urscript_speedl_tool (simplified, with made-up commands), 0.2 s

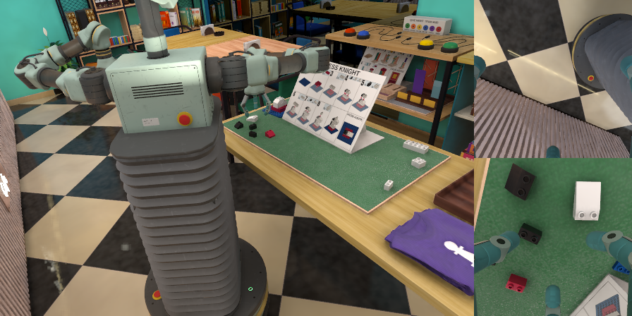R 27 616 1391, 0 100 1, 87 -1 49, 77, tips 0 -47 147, 40 23 146, -40 23 146. L -555 450 1329, 0 100 0, 100 0 0, 142, tips 0 82 147, 71 -41 147, -71 -41 147. Base. Camera 702, -5 52 85, 100 10 0

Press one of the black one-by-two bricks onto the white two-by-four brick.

right: speedl(in_tool([-0.018, -0.019, 0.019, 0.03, 0.02, -0.13]), a=5)
right: rq_move(116)
right: set_thumb([0.000, 0.000, 0.000])
right: set_index([0.000, 0.000, 0.000])
right: set_middle([0.000, 0.000, 0.000])
left: speedl(in_tool([0.000, 0.000, 0.000, 0.00, 0.00, 0.00]), a=5)
left: rq_move(0)
left: set_thumb([0.000, 0.000, 0.000])
left: set_index([0.000, 0.000, 0.000])
left: set_middle([0.000, 0.000, 0.000])
set_base([0.000, 0.000, 0.00])
